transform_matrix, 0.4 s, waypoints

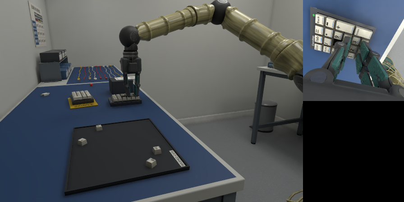R 763 -359 911, 0 0 -100, -95 -31 0, 24. Camera 652 521 1129, 3 -96 -28, -100 -3 -1
matrix: 0.314 -0.949 -0.001 0.763 -0.949 -0.314 0.001 -0.359 -0.001 0.001 -1.000 0.911; gripper: 0.024

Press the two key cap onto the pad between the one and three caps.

matrix: 0.314 -0.949 -0.003 0.773 -0.949 -0.314 0.005 -0.344 -0.005 0.001 -1.000 0.917
